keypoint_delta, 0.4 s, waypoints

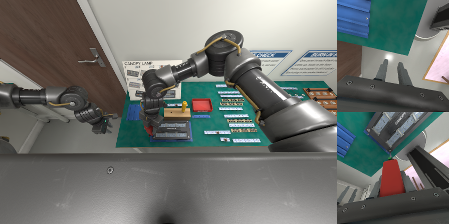R -97 572 207, -16 95 -26, 86 0 -51, 42. L -351 639 234, 0 100 0, 1 0 -100, 27. Base. Camera 781, 0 88 48, 100 0 0

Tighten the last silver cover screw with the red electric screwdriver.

R500480550509500496491500504 L499501501500500498500500498 B500500500
